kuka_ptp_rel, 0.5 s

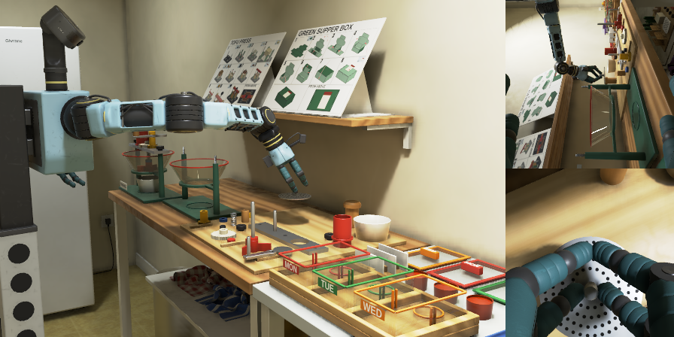R joints 99 62 -106 84 -111 65 -31, 612 -439 136, 43 -26 -86, -50 -86 1, 0, tips 18 -4 131, 19 9 130, -19 13 131, -19 -12 131. L joints 71 129 -128 130 -13 76 39, 164 235 155, 21 -98 3, 3 -3 -100, 112, tips 19 66 131, 19 -66 131, -19 -66 131, -19 66 131. Torso joints 717. Base. Camera -420 -1678 448, 57 81 -16, 82 -57 -1

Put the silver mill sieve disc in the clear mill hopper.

R: PTP_REL {A1 4.37, A2 -8.32, A3 2.51, A4 9.92, A5 0.43, A6 11.85, A7 14.69}
L: PTP_REL {A1 0.13, A2 -0.24, A3 -0.29, A4 -0.21, A5 -0.01, A6 -0.07, A7 -0.19}
SET_torso({t1 1.3})
